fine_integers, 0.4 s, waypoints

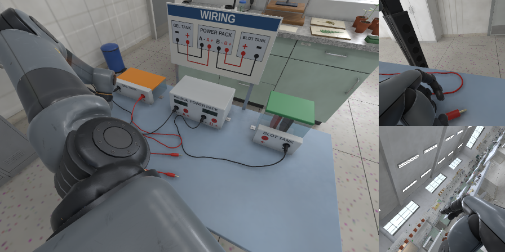R 510 -44 569, 71 69 12, 68 -72 12, 96, tips 17 -13 122, 29 106 123, 6 107 125, -18 107 121. L 104 668 27, -31 24 -92, 45 89 8, 12, tips 17 -26 108, 26 -67 109, 6 -44 75, -13 -40 67. Base. Head 49 49. Camera 102 59 568, 43 50 -75, 75 -66 0
50982,-4384,56879,-16375,-7849,-19487,9600,1684,-1271,12193,2906,10596,12349,560,10700,12461,-1797,10679,12108,10375,66768,2701,-6194,-26948,-2375,1232,1736,-2628,10752,2575,-6652,10891,560,-4368,7452,-1311,-4036,6682,0,0,0,8526,8493

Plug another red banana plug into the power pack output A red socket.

50996,-4388,56880,-16370,-7844,-19493,9600,1682,-1267,12195,2905,10593,12350,560,10697,12462,-1797,10676,12109,9833,67754,-179,-4574,-27221,-2119,1282,1744,-2588,10802,2555,-6647,10894,560,-4378,7444,-1328,-4035,6693,-2,1,-4,8496,8486
